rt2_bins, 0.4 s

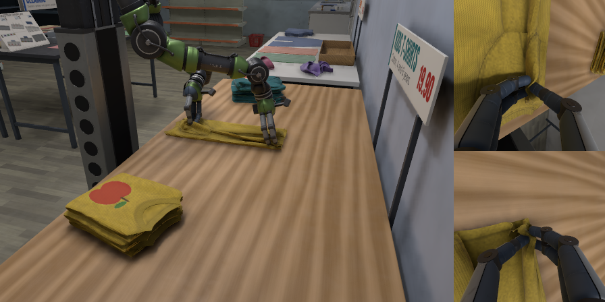R 580 -70 29, 31 -49 -81, -9 -87 49, 0, tips 0 -8 143, 12 8 146, -12 8 145. L 270 -24 41, 13 -59 -80, -7 -81 59, 0, tips 0 9 144, 12 -6 145, -12 -7 146. Base. Camera 741 -1092 504, -27 85 -45, 95 30 0

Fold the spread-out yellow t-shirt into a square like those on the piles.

0 128 133 135 128 128 128 171 128 118 129 128 136 128 128 136 128 128 134 137 140 128 128 191 128 136 130 128 121 129 128 121 129 128 128 128
